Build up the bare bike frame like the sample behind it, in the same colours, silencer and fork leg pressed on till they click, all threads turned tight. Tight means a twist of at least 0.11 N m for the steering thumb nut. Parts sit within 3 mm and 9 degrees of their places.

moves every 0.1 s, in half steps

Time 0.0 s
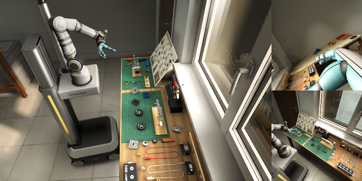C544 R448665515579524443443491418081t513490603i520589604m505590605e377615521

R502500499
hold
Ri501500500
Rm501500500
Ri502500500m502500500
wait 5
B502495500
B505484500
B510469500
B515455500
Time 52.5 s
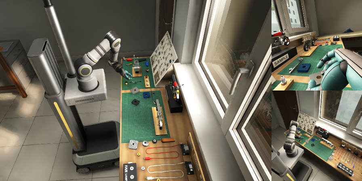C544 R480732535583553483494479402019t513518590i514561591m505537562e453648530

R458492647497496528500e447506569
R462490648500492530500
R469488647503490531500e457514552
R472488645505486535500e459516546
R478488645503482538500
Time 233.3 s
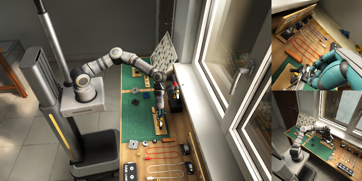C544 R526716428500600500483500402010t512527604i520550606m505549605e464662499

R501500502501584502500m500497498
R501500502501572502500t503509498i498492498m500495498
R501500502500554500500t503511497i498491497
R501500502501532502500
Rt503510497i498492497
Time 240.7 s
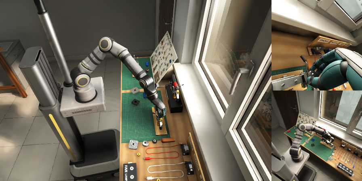C544 R526717428500600502560501420009t513528604i520551605m505550604e453637491

R503498501496588502500
R503498501496588502500
R503498501498588501500
R502500499498588501500
R502500499498588501500
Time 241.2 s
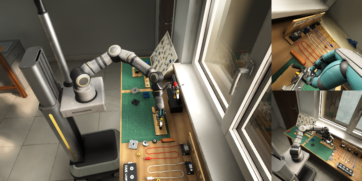C544 R526716428500600501499501400010t513528604i520551605m504550604e461658502

R500500500499588503500
R500500500501586502500
R500500500501582502500t502512496i498491497
R500500500501568502500
R500498500501550502500
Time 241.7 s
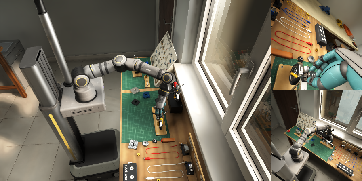C544 R527716428500600500444500417010t512529604i520551605m504550604e469667488

R500498500500528500500t502510497i499492497
Rt502507498i499493497m501497499
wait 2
Rt502506498i499494498m500498499
Rt501503499i499498499m500499499
Rt499500500i500501500m499500500
Rt500499500i500501500m500501500
Rt500498500i500501500m500502500
R499500498t500497500i500502500m500503500
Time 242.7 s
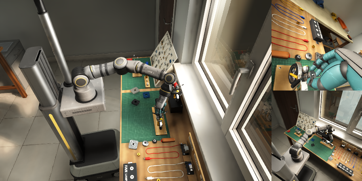C544 R527716428500600500437500422014t512527604i520553605m505552605e470669483

Rt500495500i500504500m500505500
Ri500505500m500506500
Rt501496500m500504500
hold
hold
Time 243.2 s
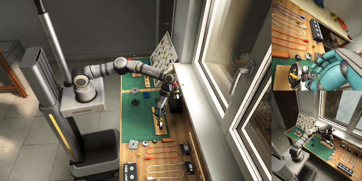C544 R527716428500600500437500422025t513521604i520558605m505558605e470669483

R500498500500482500500
R500498500500458500500e486490557
R500498500500424500500
R500498500500396500500
R498498501500376500500
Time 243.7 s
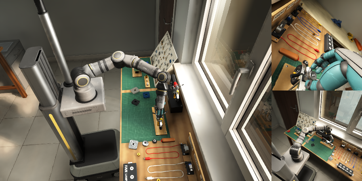C544 R527716428500600501478501402025t513521604i520558605m505558605e466665495

R497498499500368500500
R497494499497364499500e441378506
R497492497499366498500
R497492497500370500500
R498494496500376500500
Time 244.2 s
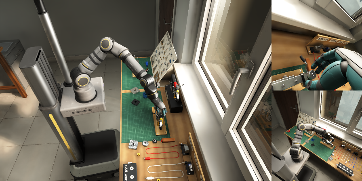C544 R526716428498600502569503427025t513521604i520558605m505558605e454639493

R502492499499380498500
R504488498498380496500
R505484498498380496500e466480362
R505486498500374496500e493512389
R505492498503368497500
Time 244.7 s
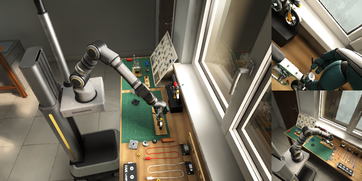C544 R526714428498600499600502509025t513521604i520558605m505558605e444627461

R503498497504364498500
R500504496504370498500
R498512496502392499500
R498516496502420499500
R499512498503454501500
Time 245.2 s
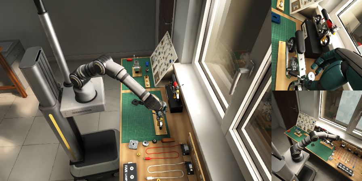C544 R527716428500600500562500578025t513521604i520558605m505558605e452640447

hold
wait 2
Rt500501500i500499500
Rt500505500i500495500m500496500
hold
Ri500495500
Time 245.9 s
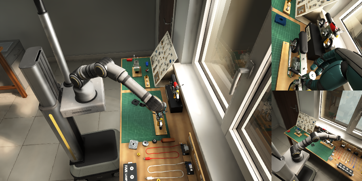C544 R527716428500600501558500581019t513524604i520555605m505555605e453643445

R500500500t500503500i500495500m500496500
Rt500503500
Rt500498500m500496501
Rt500503499i499499499m501500500
Rt500507498i499497499m500499499
Rt500506499i499498499m500500499
Rt500506499i499497499m500499499
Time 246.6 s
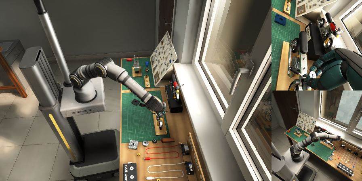C544 R527716428499600501558500581012t513527604i520551605m505551604e453643445

R501500502499510498500i499496499
R501500502499524498500t500506498m500498499
R500500500498548501500t501508498
R500500500498568501500t501509498i499495499m500497500
R500500500500582500500t502509497m500497499
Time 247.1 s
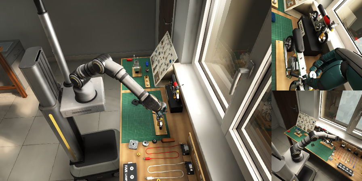C544 R527717428500600500575500566011t512527604i520550605m505551604e450637448

R500500500500588500500t502510497
R500500500500590500500t502511497i499494498m500497499
R500500500500590500500
R500500500500590500500t502510497
R500500500498590501500
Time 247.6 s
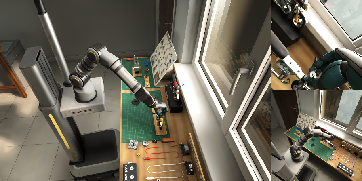C544 R526717428500600500600500506010t512528604i520550605m505551605e444628458

R500502500498590501500
R500502500500590500500t503511497i499493498m500495498e524508610
R500502500500590500500t503512496i499492497
R500502500500590500500t503513496i498491497m499494498
R500500500498590501500
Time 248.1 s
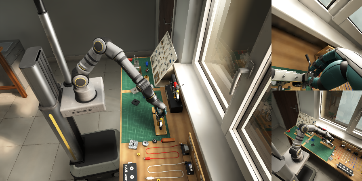C544 R526717428500600501582501443009t512529604i521550605m506551605e449630481

R502498499498590501500
R502498499496590502500t504513496
R500498500498590501500
R500500500498590501500
R500500500498590501500t505512497i499494498m500495498
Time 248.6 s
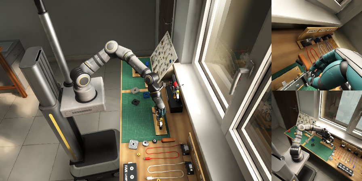C544 R527716428500600501530501405009t511528604i520549605m505551605e458652502

R499500498498592501500t505510497m500495498
R497500499500592500500t506509497m500496498
R497500499500592500500t506506498i498496498m500497498
R498500501500590500500
R500500500500580500500t507507498i498495498
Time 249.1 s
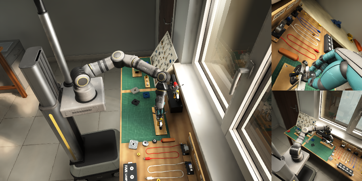C544 R527716428500600500464500407010t511528604i520550605m505551604e466666494

R500500500500564500500t505508498i498493498
R498500501500542500500t503509498m500496499
Rt503510497m500495498
Rt504512497i499493498m500494498
R496500502t505514495i498492497
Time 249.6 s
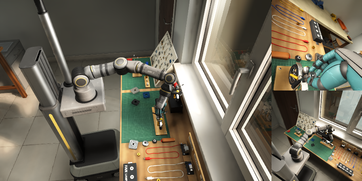C544 R527716428500600499438499422010t512528604i520549605m505551605e470669484

hold
Rt505512496i498493497
Rt504510497i498494498m500495498
Rt502505499i499497499m500498499
Rt500499500i500501500m500501500
hold
Rt500499500i500502500m500502500
R498500501502500499500t500498500i500502500m500502500
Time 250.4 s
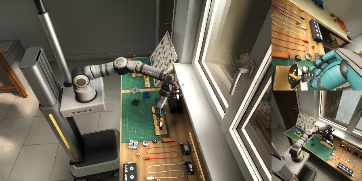C544 R526716428500600499437499422013t511526604i521551605m505552605e470669484

Rt500496500i500503500m500504500
Rt501494500i499507500m500505500
Rt501496500
Ri499504500
hold
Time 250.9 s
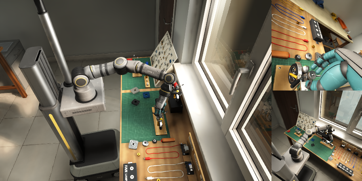C544 R526717428500600500437500422025t512521604i520558605m505558605e470669484

R500498500500488500500
R500498500500470500500e492494541
R500498500500442500500
R500498500500416500500
R499496498500400500500e456458589
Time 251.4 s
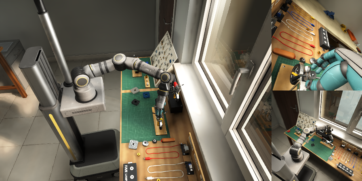C544 R527716428500600501461501408025t512521604i520558605m505558605e467666493

R497498499500394500500
R499498498498392501500
R499500498498392501500
R499502498497404499500
R499504498499422498500
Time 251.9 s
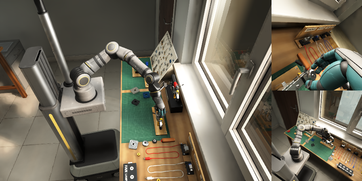C544 R526716428500600501538501407025t512521604i520558605m505558605e457650501

R499502498497450499500
R502500499498474501500
hold
hold
hold
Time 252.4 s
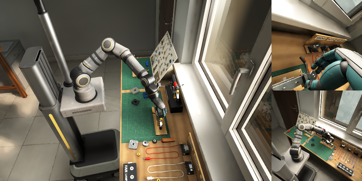C544 R527717428500600500557500418025t512521604i520558605m505558605e455642497

hold
hold
R499500498
hold
hold
R499500498
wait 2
Rt500504500i500496500m500497500
Rt500505500i500495500m500496500
Ri500494500
Rt500504500i500494500m500496500
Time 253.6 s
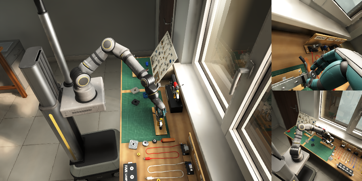C544 R526717428500600500557500418017t512525604i520554606m505555605e455642497

Rt500504500i500494500m500496500
Rt500499500i500494500m500496500
Ri500499499m500496500
Rt500502500i500498499m501500500
Rt501512497i499493498m500497499
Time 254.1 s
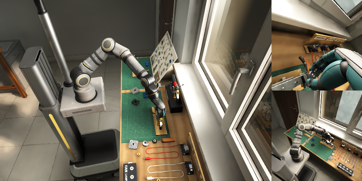C544 R526717428500600500557500418014t512525605i520551606m505551605e455642497

Rt502521493i498488496m500493496
R500500500502502499500t502518494i498489496
R502500499502512499500i497489496m500492496
R502500499502524499500t502517494i497489496
R500500500500538500500t502519493i497488496m499492497
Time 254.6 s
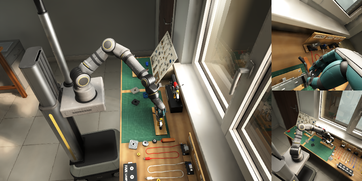C544 R526717428500600501552500415010t513527604i520549606m506550604e455644498

R500500500500548500500t502520493
R500500500498556501500t502517494i498490496m499493497
R499500498498558501500i498489496
R499500498500560500500t505518494m500492497
R497500499500560500500t506518493m500492496
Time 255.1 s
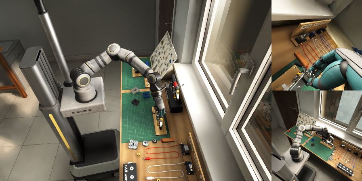C544 R527717428500600500516500401008t509528604i521548606m505550605e460657503

R497500499500558500500t507520492i497489495m500491495
R497500499500558500500t508522491i497488495m500489495
R497500499500558500500t509522491
R497498499501556502500t511522491
R497500499501548502500m498487494e522528460
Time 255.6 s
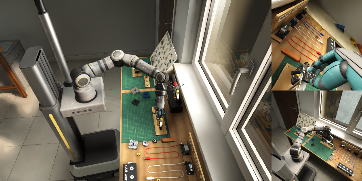C544 R527717428500600500474500404007t507530603i522546605m507551605e465665497

R497500499502536499500
R497500499502522499500t513522491i496489495
hold
hold
Rt515522490i496489495m500488494
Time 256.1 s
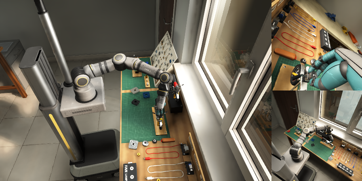C544 R527717428500600500458500409006t507529603i521546605m505550605e467668492

hold
Rt510515495i497492497m500492497
Rt502504499i499498499m499498499
Rt499500500i500501500m499501500
Rt499499500m499502500
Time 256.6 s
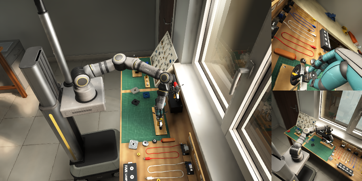C544 R527717428500600500458500409009t506528604i522547605m505552605e467668492

Rt500498500i500502500m499502500
Rt501498500i500502500m500502500
Rt503493500i501509499m500507500
Rt505493500i499510499m500506500
R500498500t505495501i498509500m500504501
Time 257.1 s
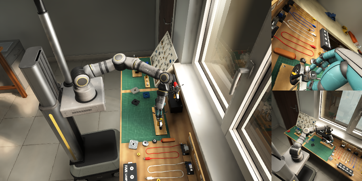C544 R526717428500600500458500409024t509521604i522557605m505558605e467668492

Ri498504501
R500498500500494500500i499500500m501500500
R500496500500476500500t501500500i499499500
R500494500500452500500
R500496500500424500500t501500500
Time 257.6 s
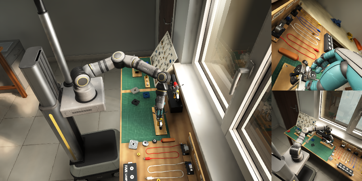C544 R526717428500600501474501403026t512520604i520558605m506558605e466666496

R499496498500402500500e457442556
R499498498499388498500
R499500498499388498500
R499502498497406499500
R499504498498430501500
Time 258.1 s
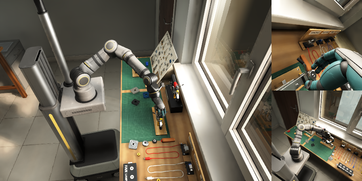C544 R526717428500600501542501409026t512520605i520558605m506558605e457648501

R501502497498460501500
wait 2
R500500500
R500500500
Rt500504500i500497500m500496500
Rt500505500i500496500m500495500
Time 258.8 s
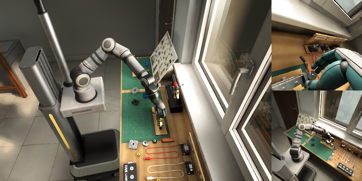C544 R526717428500600500557500418025t512521605i520558605m506558605e455642497

Rt500505500i500496500
Rt500505500i500496500m500495500
Rt500505500i500496500m500495500
Rt500505500i500496500m500495500
Rt500499500i500496500m500495500
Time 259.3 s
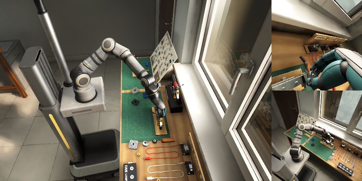C544 R526717428500600500557500418013t512526605i520552606m506550606e455642497

Rt500504499i500499500m500499499
Rt502515495i499495498m499494497
Rt503525490i498490496m499490495
R500500500500502500500t504529487i498488495m499487494
R500498500499510498500i498488495
R502498499499522498500i498487495
R502498499500538500500m498488494
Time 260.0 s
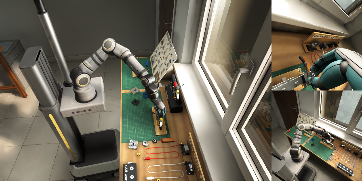C544 R526717428500600500551500414009t512529604i520551605m506549605e455644498

R502500499500550500500
R502500499500558500500
R500498500500560500500
R502498499500560500500
R501498497500560500500
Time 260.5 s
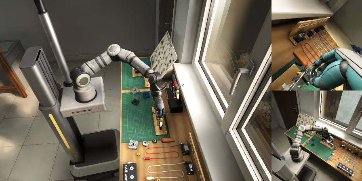C544 R526717428500600500512500401006t507531603i520550605m503547604e460657503

R501498497500560500500t510525489i497487495
R501498497500558500500
R499498498500558500500e530538463
R499498498500556500500t514525488
R499498498500548500500
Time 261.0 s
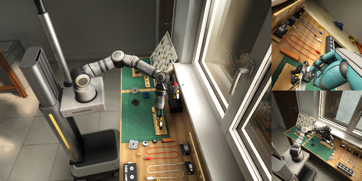C544 R527717428500600500470500405005t504532603i520549605m503548604e465666497

R499498498500536500500
R500498500500522500500t517524489m501488494
R502498499t511525489i498487495m501489495
hold
hold
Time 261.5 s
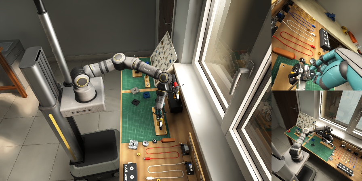C544 R526717428500600499458500409000t504537601i521550605m505542603e467668493

hold
R505494498t511518492
R505490498t510512496i497490497m500496498
R505484498t509508498i498492498m500498499
R505482498t509505499i498494498m500499500
R505482498t509503500i499494498m501500500
Rt508502501i499495499
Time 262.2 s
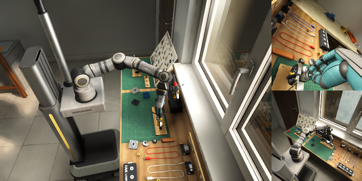C544 R526715428500600500458500409000t507537602i520549605m505544604e467667493

Rt506500501m500500499
Rm500499500
hold
Rt505500501
Rt505496501i500502500m500502500
Rt505489501i500508500m500509500
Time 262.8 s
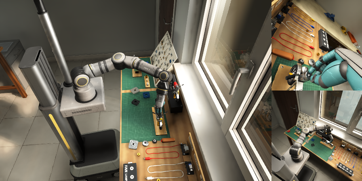C544 R526714428500600500458500409000t509535603i520547605m505545605e467667493

R505500498t504485501i501512500m500513500
Rt501487500i501512500m500513500
Rt500492500i500507500m500509500
Rt500496500m500503500
Ri499500500
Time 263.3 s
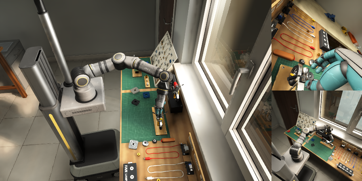C544 R526715428500600500458500409027t513520604i520559605m505560605e467667493

hold
R500498500
hold
R500494500500492500500
R500492500500482500500
R499484498500464500500
R499482498500454500500
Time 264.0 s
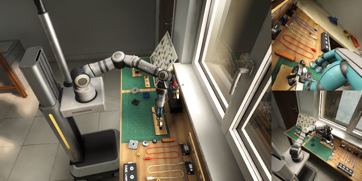C544 R526714428500600500464500407028t513519604i520559605m505559605e466665495

R499484498500462500500e482480530
hold
hold
hold
hold
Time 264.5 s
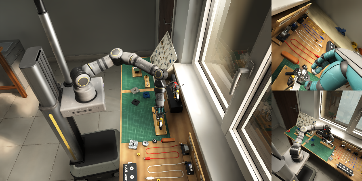C544 R526711428500600500483500401028t513519604i520559605m505559605e464662499

R500504500500470500500t500502500
R502510499501440502500t500503500m500499500
R500516500501408502500t500501500
R500520500500398500500t500502500
R498522501499406498500t500499500i500499500
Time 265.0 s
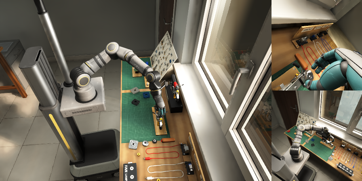C544 R527714428500600501534501406025t513521604i520559605m505558605e458653502

R499520498499426498500
R499514498498454501500e485454472
R501508497
hold
hold
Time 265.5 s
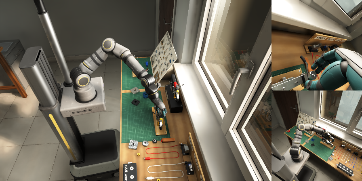C544 R526717428499600500558500418026t513520604i520558605m505558605e455643497

hold
Rt500502500i500499500m500498500
Rt500504500i500496500m500495500
Rt500504500
Rt500504500i500496500m500495500
Rt500504500i500496500m500495500
Ri500496500m500495500
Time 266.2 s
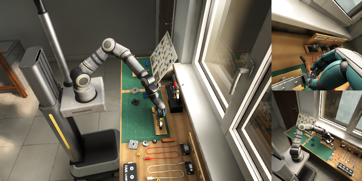C544 R526717428499600500557500418015t513525604i520553605m505552605e455643497

R500500500t500504500i500496500m500495500
Rt500499500i500498500m500500499
Rt501509497i500497499m500496498
Rt502518493i499493497m499492496
Rt503525489i498489495m499488494
R500498500500508500500i498489496
R502498499500520500500t503522491
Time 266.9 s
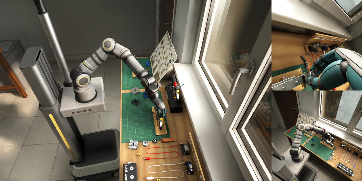C544 R526717428499600500557500418009t513529603i520550604m505549604e455643498

R502498499500536500500t503520493i498491497m500490496
R502498499500548500500t503522491i498489496m500489495
R500498500500556500500i498490496
R500500500500558500500t505523490
R500500500500560500500t507523490
